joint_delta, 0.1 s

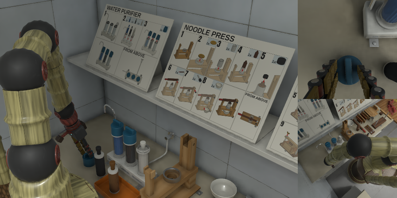R joints -59 13 63 81 -48 18 96, 361 420 72, 29 3 -96, 13 -99 1, 38. Torso joints 344. Camera -119 -680 992, 54 69 -48, 79 -61 -1

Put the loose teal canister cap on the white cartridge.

R499499501499498501501462
